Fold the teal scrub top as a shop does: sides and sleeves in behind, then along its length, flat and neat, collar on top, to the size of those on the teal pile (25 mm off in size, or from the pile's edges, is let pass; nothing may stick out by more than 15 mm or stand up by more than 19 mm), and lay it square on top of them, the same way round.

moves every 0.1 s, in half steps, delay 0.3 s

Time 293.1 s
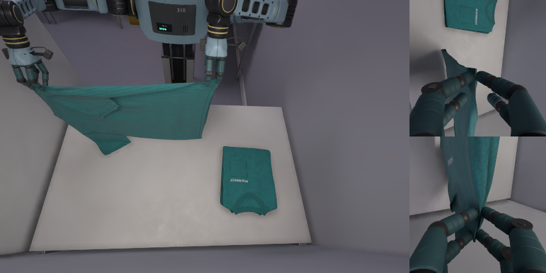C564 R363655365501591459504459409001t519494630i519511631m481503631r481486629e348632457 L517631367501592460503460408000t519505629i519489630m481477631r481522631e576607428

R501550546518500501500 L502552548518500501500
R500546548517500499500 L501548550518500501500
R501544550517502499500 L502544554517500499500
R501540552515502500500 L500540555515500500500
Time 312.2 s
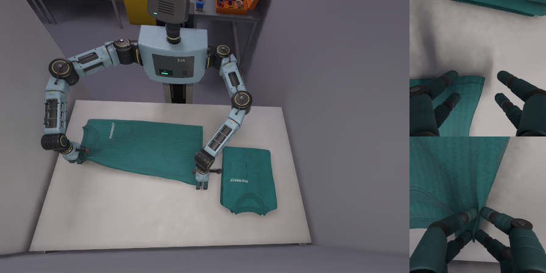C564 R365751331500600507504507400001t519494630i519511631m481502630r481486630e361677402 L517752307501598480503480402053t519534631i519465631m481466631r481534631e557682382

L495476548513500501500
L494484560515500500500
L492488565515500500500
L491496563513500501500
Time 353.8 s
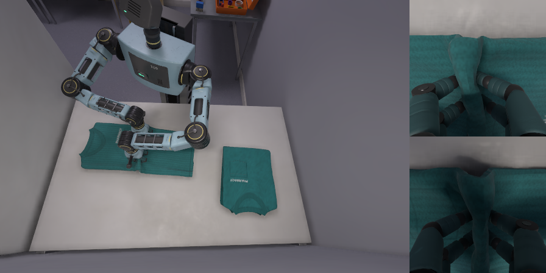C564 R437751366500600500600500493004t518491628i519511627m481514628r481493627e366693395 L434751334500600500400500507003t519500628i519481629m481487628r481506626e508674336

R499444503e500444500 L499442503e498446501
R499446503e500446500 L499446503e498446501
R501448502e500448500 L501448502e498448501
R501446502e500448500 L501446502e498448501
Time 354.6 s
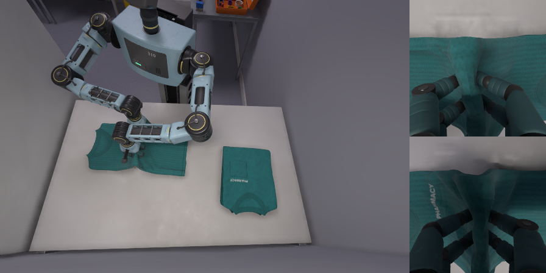C564 R437732366500600500600500493004t518491628i519511627m481514628r481493627e366675395 L434732334500600500400500507003t519500628i519481629m481487628r481506626e508657336

R499446503e500446500 L499444503e498446501
R501446502e500446500 L501444502e498446501
R501446502e500446500 L501444502e498446501
R501444502e500446500 L501446502e500446500
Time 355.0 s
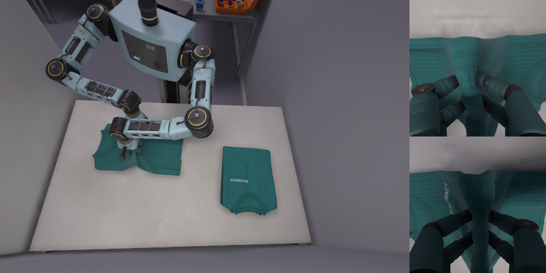C564 R437724366500600500600500493004t518491628i519511627m481514628r481493627e366667395 L434724334500600500400500507003t519500628i519481629m481487628r481506626e508648336

R499448503e500448500 L501450502e498448501
R499456503e501452502 L501458502e498454501
R499470503e501464502 L499468503e496466502
hold
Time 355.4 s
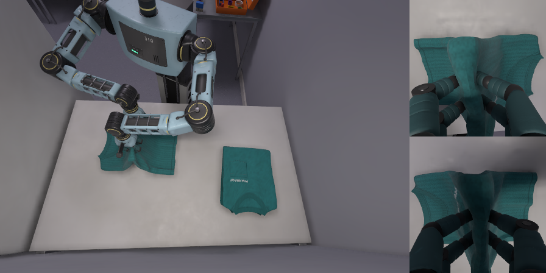C564 R437715366500600500600500493004t518491628i519511627m481514628r481493627e366658395 L434715334500600500400500507003t519500628i519481629m481487628r481506626e508639336

hold
L501496502
hold
hold
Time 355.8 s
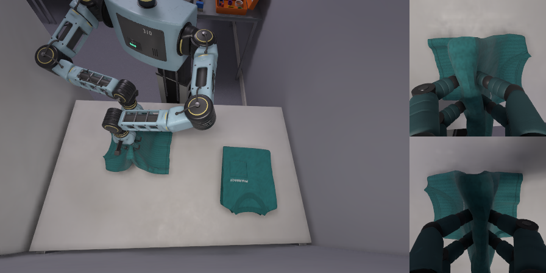C564 R437711366500600500600500493004t518491628i519511627m481514628r481493627e366653395 L434711334500600500400500507003t519500628i519481629m481487628r481506626e508635336

R502498504
hold
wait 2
R499490503 L501492502
R499484503 L501484502500498500500
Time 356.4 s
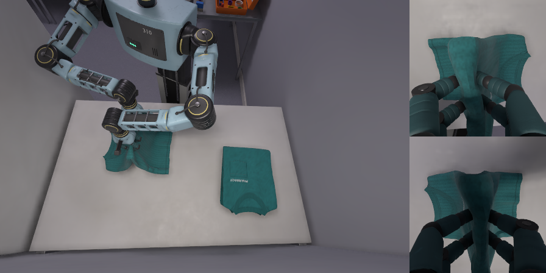C564 R437710366500600500600500493004t518491628i519511627m481514628r481493627e366653395 L434710334500600500400500507003t519500628i519481629m481487628r481506626e508635336

R499476503 L501474502
R501470502 L500470504
R502466504 L500466504
R502464504 L499464503
R499460503 L501460502
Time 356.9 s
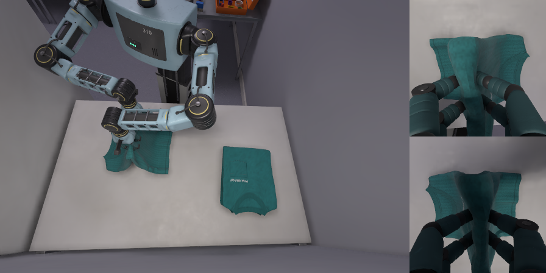C564 R437708366500600500600500493004t518491628i519511627m481514628r481493627e366652395 L434708334500600500400500507003t519500628i519481629m481487628r481506626e509634336

R499458503 L501458502
R499456503 L501456502
R501456502 L501454502
R502454504 L501454502
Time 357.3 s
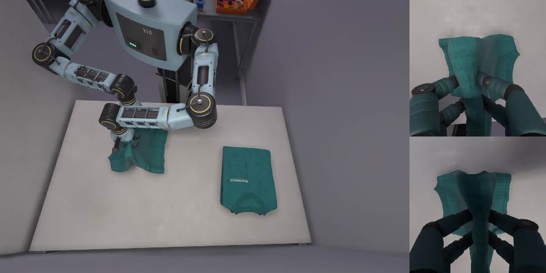C564 R437702366500600500600500493004t518491628i519511627m481514628r481493627e366650394 L434702334500600500400500507003t519500628i519481629m481487628r481506626e509631336

R501452502 L499452503
R499452503 L499452503
R499452503 L500452504
R499452503 L500452504
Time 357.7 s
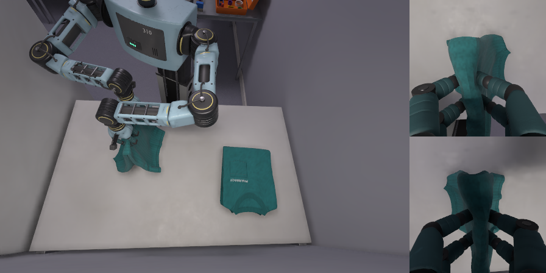C564 R437695366500600500600500493004t518491628i519511627m481514628r481493627e366647393 L434695334500600500400500506003t519500628i519481629m481487628r481506626e510628336

R502454504e499462492 L501452502
R502456504e494448492 L501454502
R501456502 L501454502
R499458503 L499456503
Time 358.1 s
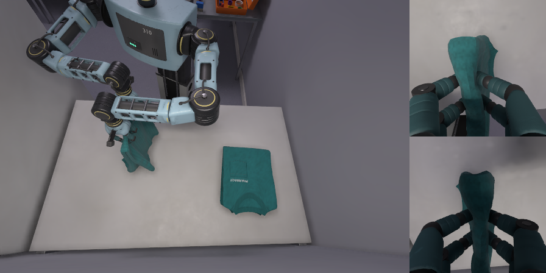C564 R436687366500600500600500493004t518491628i519511627m481514628r481493627e366643392 L434687334500600500400500507003t519500628i519481629m481487628r481506626e511625336

R499458503 L500460504
R500462504e499478498 L499462503
R502466504e501472497 L500466504
R501470502e501468497 L501470502
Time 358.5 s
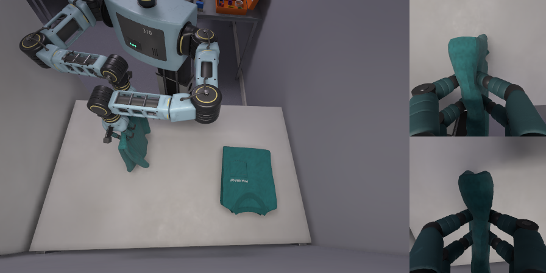C564 R437680366500600500600500493004t518491628i519511627m481514628r481493627e366637391 L435680334500600500400500506003t519500628i519481629m481487628r481506626e511622336

R501474502e499466498 L501474502
R499482503e496474500 L501482502
Re498486501 Le496494502
hold
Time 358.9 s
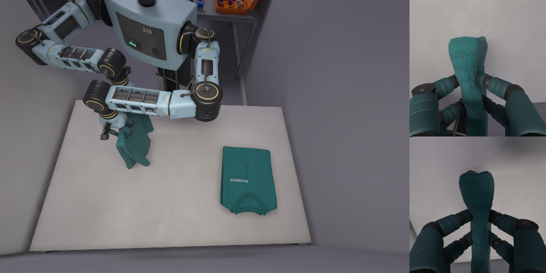C564 R437675366500600500600500493004t518491628i519511627m481514628r481493627e366632391 L434675334500600500400500507003t519500628i519481629m481487628r481506626e511620336

L499496503
hold
hold
hold
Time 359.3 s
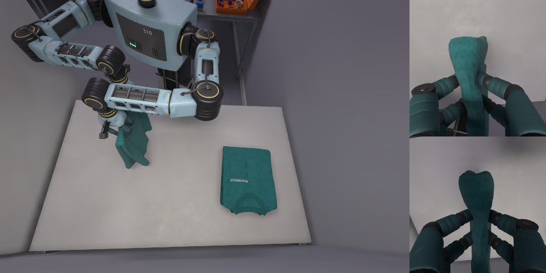C564 R436673366500600500600500493004t518491628i519511627m481514628r481493627e365630391 L434674334500600500400500507003t519500628i519481629m481487628r481506626e511619337

hold
hold
hold
hold
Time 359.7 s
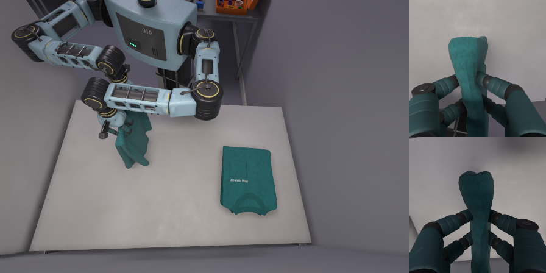C564 R436674366500600500600500493004t518491628i519511627m481514628r481493627e365630391 L434673334500600500400500507003t519500628i519481629m481487628r481506626e511619337

hold
hold
hold
R499498503500496500500 L503498503500496500500
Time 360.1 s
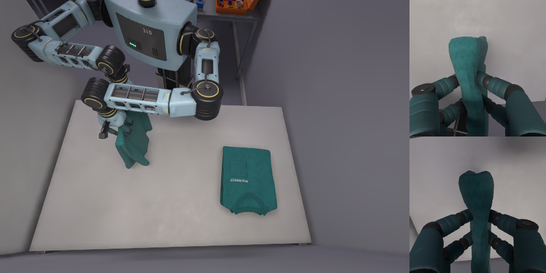C564 R436674366500600500600500493004t518491628i519511627m481514628r481493627e365630391 L434673334500600500400500507003t519500628i519481629m481487628r481506626e511619337

R496496502501492502500 L505496502499492503500
R494494501501488502500 L506494499499490503500
R494494501499486503500 L506494499500486504500
R491494500500484504500 L508494499500484504500
R489494500500484504500 L509494500500484504500
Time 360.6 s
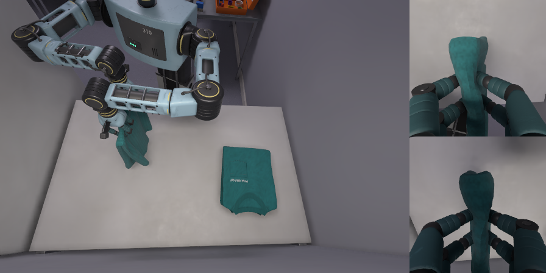C564 R436673366499600500600501496004t518491628i519511627m481514628r481493627e365630391 L435673334499600500400499503003t519500628i519481629m481487628r481506626e512619337

R488494499500482504500e496490502 L509494500500482504500
R488494499500482504500e495480502 L509494500500480504500e507498501
R488494499498480505500e495474504 L511492500500480504500e516500502
R486494498498478505500e495474504 L511492500500478504500
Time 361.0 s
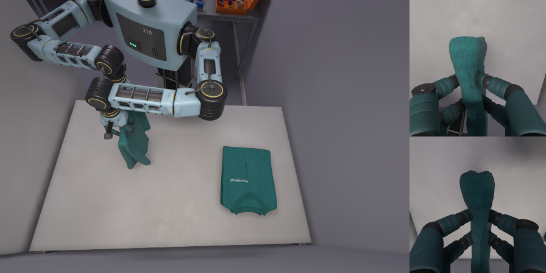C564 R434672365497600500600503505004t518491628i519511627m481514628r481493627e365629391 L436673334497600500400497495003t519500628i519481629m481487628r481506626e514618337

R486492498498478505500e497480503 L511492500500478504500
R488492497501478506500e497484503 L512492501500478504500
R487492495501476506500e498492501 L512492501498476505500
R487492495499476507500e498496501 L512492501498476505500
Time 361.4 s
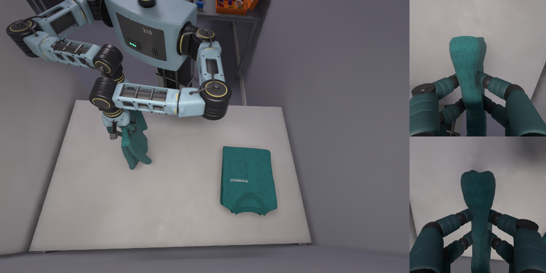C564 R432672364495600499598505517004t519491628i519511627m481514628r481493628e364625392 L438672333494600499402494483003t518500628i519481629m481487628r481506626e517618337

R487492495498474505500e496496502 L512492501498476505500
R485494496498474505500e495492504 L511494504498476505500
R484492494498474505500e495490504 L511492504498474505500
R486492493496476506500e495492504 L511492504498474505500
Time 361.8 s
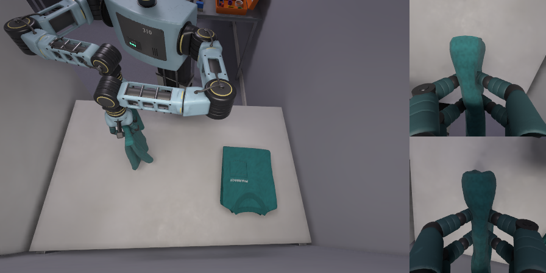C564 R430671363492600498595509530004t519491628i519511627m481514628r481493628e364624392 L440671333492600497405491470003t518500628i519481629m481487628r481506626e521618338

R486492493496476506500 L511490504498474505500
R486492493496476506500 L511490504498476505500i500537478
R486492493498476505500 L511492504498476505500
R488492492498476505500 L509492505498476505500
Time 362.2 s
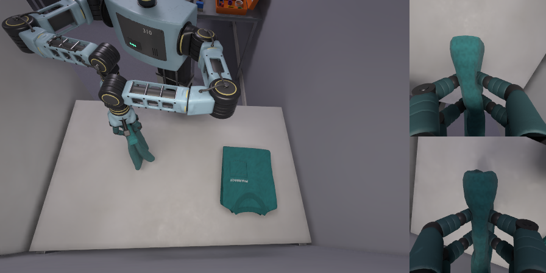C564 R428670361490599495590512542004t519491628i519511627m481514628r481493628e363623393 L441670333489599495411488457003t518500628i519481629m481487628r481505626e524618338

R488492492498476505500 L510492507497476503500
R489492494496476506500 L510492507497478503500
R489494494496478506500 L510494507497478503500
R490494493497478503500 L507494506497480503500
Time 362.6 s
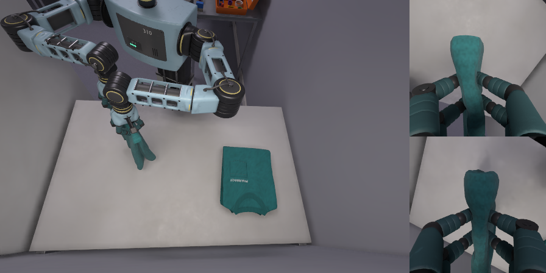C564 R426668360488599492583515554004t519492628i519511627m481514628r481493628e362622393 L443668333487599492418485446003t518500628i519481629m481487628r481505626e526617339

R490494493497480503500 L507494506497480503500
R490494493497480503500 L505494506497482503500
R490494493497482503500 L505494506497482503500
R493494494497484503500 L505494506497484503500
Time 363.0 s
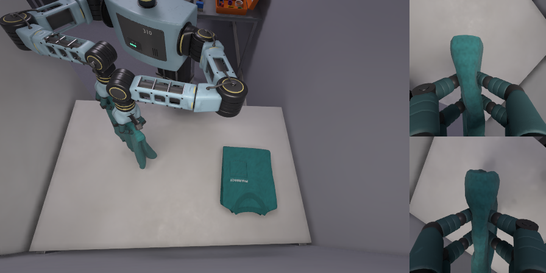C564 R424668358486598489575518563004t519492628i519511627m481513628r481493628e361621394 L444668334486598489425482437003t518500628i519481629m481488628r481505626e528617340

R493494494497486503500 L505494506496484502500
R494494496496486502500 L504494505498486501500
hold
hold
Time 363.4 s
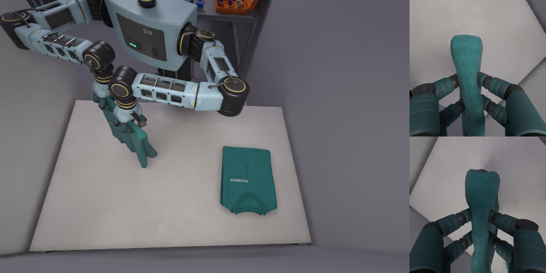C564 R423667356486598486569520570004t519492628i519511627m481513628r481493628e361621394 L445667334486598486431480430003t518500628i519481629m481488628r481505626e529617340

hold
hold
hold
hold
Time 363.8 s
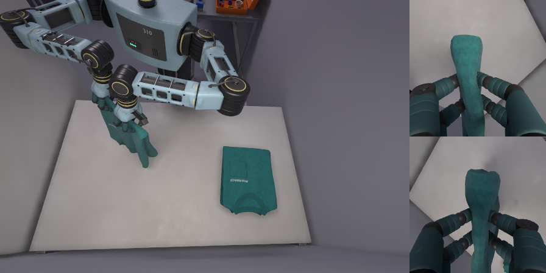C564 R422666356486598484566521572003t519492628i519511627m481513628r481493628e360621395 L445666334486598485434480428003t518500628i519481629m481488628r481505626e529616340

hold
hold
hold
hold
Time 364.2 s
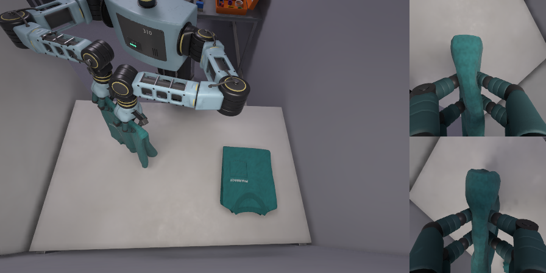C564 R422666356486598484566521572003t519492628i519511627m481513628r481493628e360621395 L445667334486598485434480428003t518500628i519481629m481488628r481505626e529616340

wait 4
R499500503501500502500 L500498504497498499500
L500498504495498498500
R499498503502500504500 L500498504494498496500
L499498503493498494500
R500498504503500503500 L499498503495498494500
L501498502495498494500
hold
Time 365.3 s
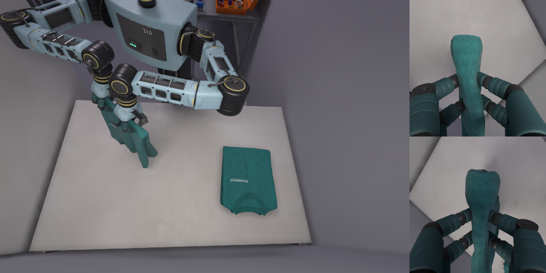C564 R422666356485598485566521572003t519492628i519511627m481513628r481493628e361621394 L445666334488598483434479428003t518500628i519481629m481488628r481505626e528616340

hold
L500498504
hold
hold
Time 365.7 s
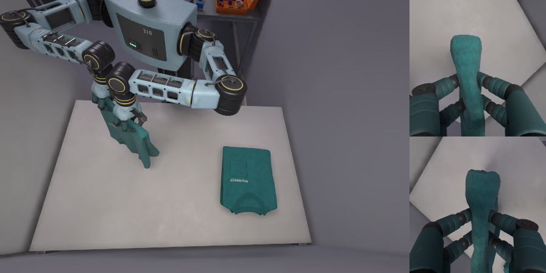C564 R422666356484598487566520572003t519492628i519511627m481513628r481493628e361620394 L446666334491598480434479428003t518500628i519481629m481488628r481505626e527615340

hold
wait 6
B500501502
B500505510
B500511522
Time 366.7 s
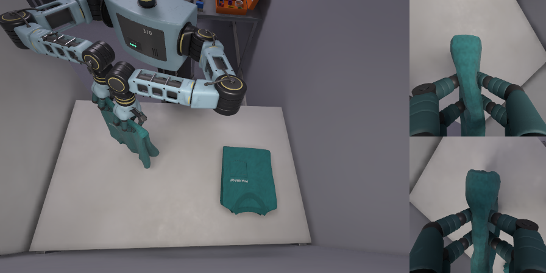C564 R422666356484598487566521572003t519492628i519511627m481513628r481493628e361620394 L445666334491598480434479428003t518500628i519481629m481488628r481505626e526615340

B500516534
B499521544
Ri500469480 B499526553
B499531562
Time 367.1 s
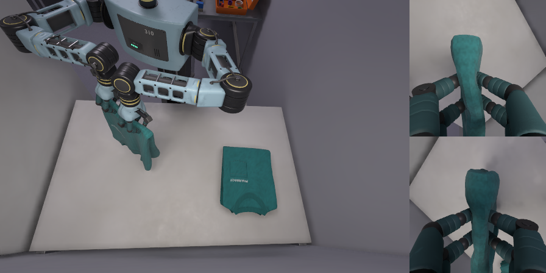C564 R430666352486598485562520576003t519492628i519511627m481513628r481493628e368620387 L455666332493598479438480424003t518500628i519481629m481488628r481505626e537615342

R503498503 B499534568
B498535573
B497536576
B497537576
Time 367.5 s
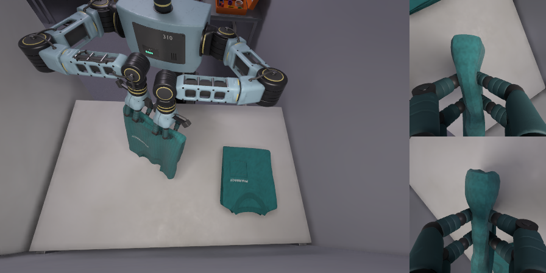C564 R461666344488598483547520586003t519492628i519511627m481513628r481493628e393620366 L489666329497598479454479414003t518500628i519481629m481487628r481505626e566615354

B498537575
B498535572
B499532567
B499529560
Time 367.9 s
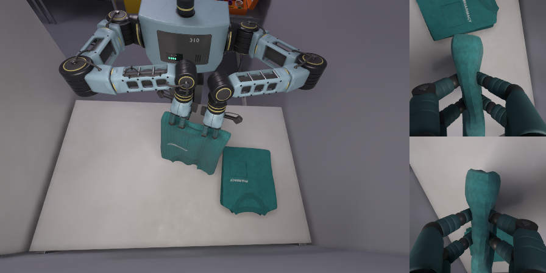C564 R500666342492598481525521595003t519492628i519511627m481513628r481493628e428620348 L531666334501598478475479405003t518500628i519481629m481487628r481505626e600615376

B499525551
B499520541
B500515531
L494498501 B500509520
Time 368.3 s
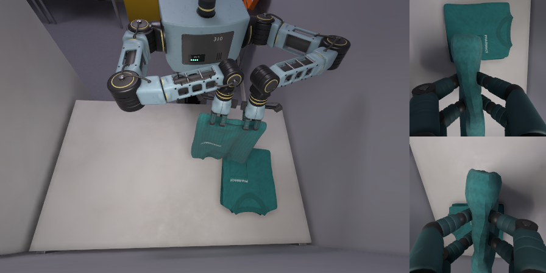C564 R531667347496598480507521598003t519492627i519511627m481513628r481493628e459620339 L563667345505598479493479402003t518500628i519481629m481487628r481505626e622615399

B500504508
hold
hold
hold
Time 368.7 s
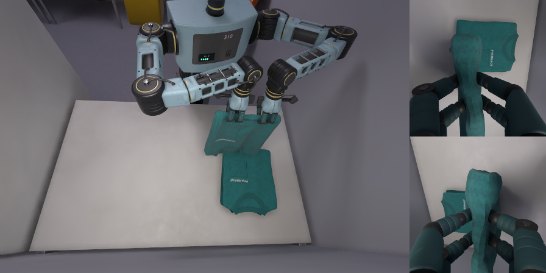C564 R542666350497598479501521598003t519492627i519511627m481513628r481493627e470621338 L573666350507598479500479402003t518500628i519481629m481487628r481505626e629615408

hold
hold
hold
hold
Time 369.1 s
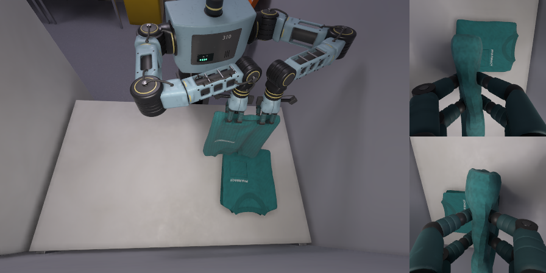C564 R540666350497598480501520598003t519492627i519511628m481513628r481493627e470620338 L572666350507598479499479402003t518500628i519481629m481487628r481505626e629615408

hold
hold
hold
hold
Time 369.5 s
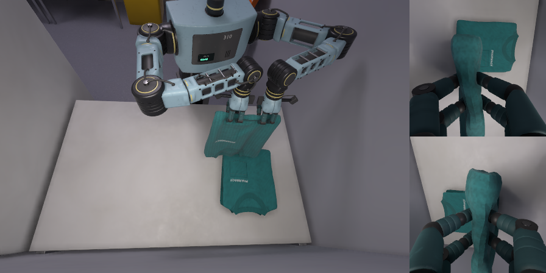C564 R541666350497598479501521598003t519492627i519511628m481513628r481493627e470620338 L573666350507598479499479402003t518500628i519481629m481487628r481505626e629615408

hold
hold
hold
hold
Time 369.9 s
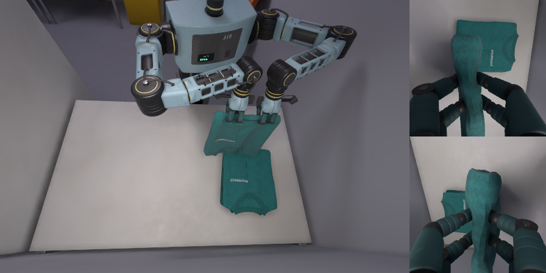C564 R541666350497598479501521598003t519492627i519511628m481513628r481493627e470620338 L573666350507598479499479402003t518500628i519481629m481487628r481505626e629615408

hold
hold
hold
hold
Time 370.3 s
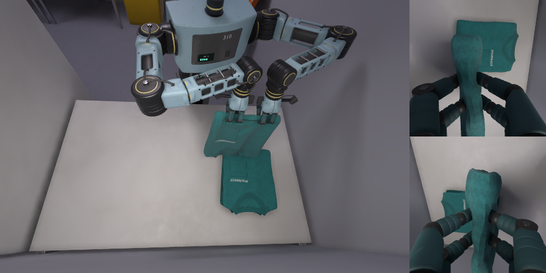C564 R541666350497598479501521598003t519492627i519511628m481513628r481493627e470620338 L573666350507598479499479402003t518500628i519481629m481487628r481505626e629615408

hold
hold
hold
hold
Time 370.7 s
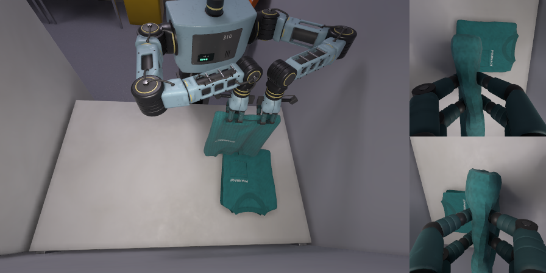C564 R541666350497598479501521598003t519492627i519511628m481513628r481493627e470620338 L573666350507598479499479402003t518500628i519481629m481487628r481505626e629615408

hold
hold
hold
hold
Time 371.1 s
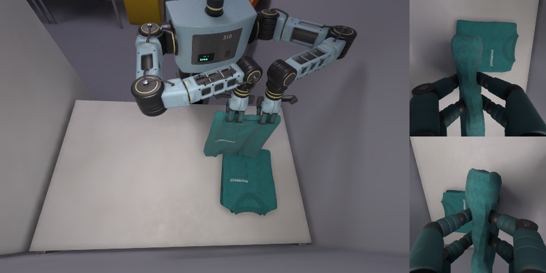C564 R541666350497598479501521598003t519492627i519511628m481513628r481493627e470620338 L573666350507598479499479402003t518500628i519481629m481487628r481505626e629615408

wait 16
R505498491496498500500 L505498491495500502500
R511496480491498500500 L511496480492500506500
R517496468488498499500 L518496468487500506500
R520496462487498499500 L522496462486500504500
R523496454485498500500 L524496456486500502500
R524496450482500499500t500521488 L524494452483500501500
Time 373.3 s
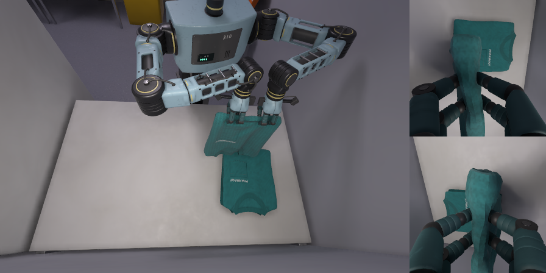C564 R542666347498597476501524597003t519492627i519511627m481513628r481493628e471620338 L574666347505597476500476403003t518500628i519481629m481487628r481505626e630616409

R524494446480500500500 L526494447480500500500
R527494444478500499500 L527494444480498500500
R528494439478498499500 L530494439478498499500
R529496437478498499500r500532477 L531496436478498499500
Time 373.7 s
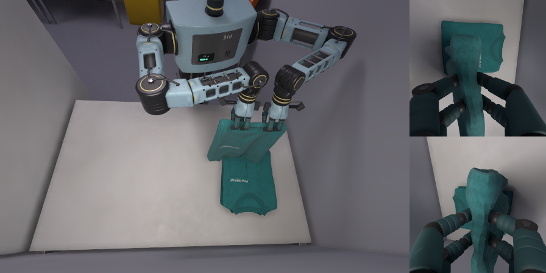C564 R547666339498595468501532595003t519492628i519511627m481513628r481493628e474619339 L578666339504595468499468405003t518500628i519481629m481488628r481505626e631617410

R529496432478498499500 L529496432476500500500t501477484
R528496430476500500500 L528496430476500500500
R526496427476500500500 L527496429476500500500i500537478e496508491
R524496426474500501500i500469480 L525496428474500501500t501476484e496508491
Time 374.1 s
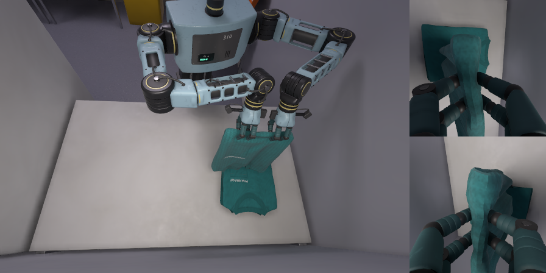C564 R552665328498590457500543590003t519492628i519511627m481513628r481493628e477618340 L584665328504590457500457410003t518500628i519481629m481488628r481505626e631619410

R523496424474498501500 L523498424474500501500e491506484
R520498423473498499500t499522487 L520498423474500501500e489510481
R520498421473498499500 L520498423473498499500m500530481
R517498420473498499500r500533476 L518498422473498499500
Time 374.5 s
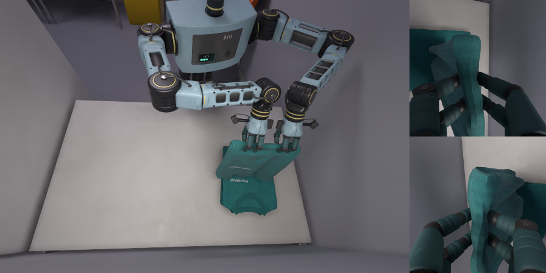C564 R557665316497584446500554584003t519491628i519511627m481513628r481493628e481618341 L588665316504584446500446416003t518501629i519481629m481488628r481505626e630620408

R517500420474500501500 L518500422473500499500
R515500421474500501500e526504510 L516500423474500501500
R515500421476498500500r500533475 L516502423474500501500t501475483r500474481
R514500424475498498500 L514502424476500500500i500537478
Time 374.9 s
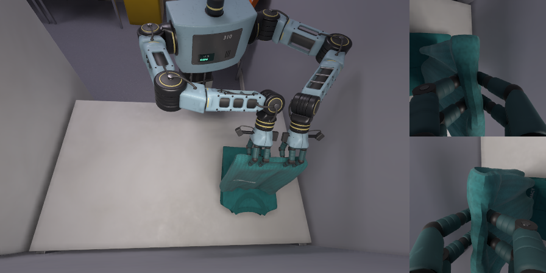C564 R560665302498576435500565576003t519491628i519510627m481512628r481492629e485618342 L592665302504576435500435424003t518501629i519482629m481488628r481505626e628622405

R512500424476498500500 L512502424476500500500
R510502425476498500500m500468480 L510502425476500500500i500538478m500530481
R509502428476500500500 L510502430476498500500
R508504431478498499500 L509502432478498501500
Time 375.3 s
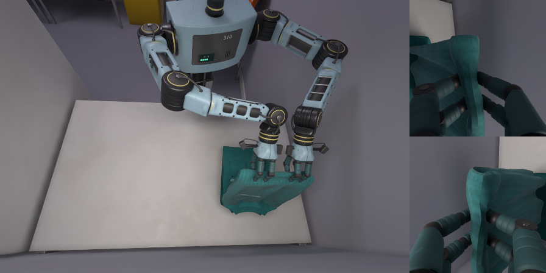C564 R563665289498567426500574567003t519491628i519510627m481512628r481492629e489620344 L595665289504567426500426433003t518501629i519482629m481488628r481505626e625626400

R506502436479498498500 L506502436478500501500r500473481
R505502438480498500500t500523487 L505502438480500500500
R503504444482500499500 L503502444480500500500
R502502446482500499500 L503504448482500499500
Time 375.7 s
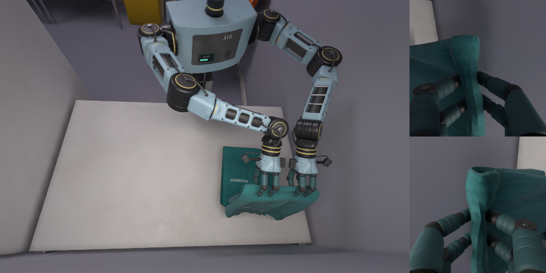C564 R565666277498558419500581558003t519491628i519510627m481512628r481492629e493623345 L597666277504558419500419442003t518501630i519482629m481488628r481506627e620629395

R501504453485500500500i500469480r500534474 L501504453485500500500
R499502459487500499500 L499502459487498499500
R497500473489500500500 L497500473
Lr500473480
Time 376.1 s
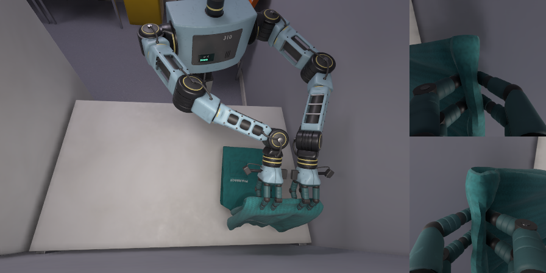C564 R567666268498551414500586551003t519491629i519510627m481511628r481492629e498627348 L599667268504550414500414450003t518501630i519482629m481488628r481506627e615632390

hold
Rt500524486 L497498503498500501500
hold
hold
